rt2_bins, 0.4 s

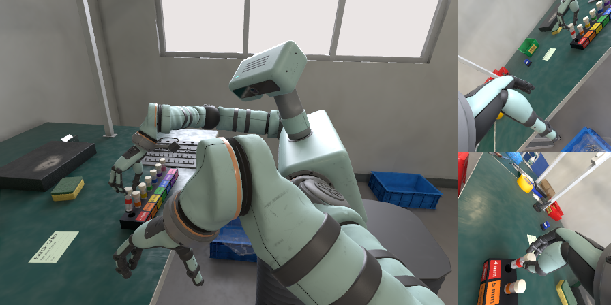R 584 167 119, 9 7 -99, 57 82 11, 14, tips 12 25 104, 21 51 105, 5 52 105. L 355 434 193, 0 0 -100, -100 0 0, 81, tips 13 10 103, 18 -89 104, 3 -90 105. Base. Camera 224 648 494, 17 -88 -44, -98 -19 1

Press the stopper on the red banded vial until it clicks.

0 132 127 128 137 155 130 254 128 129 128 128 128 128 128 127 128 128 128 128 128 128 128 0 128 128 128 128 128 128 128 128 128 128 128 128
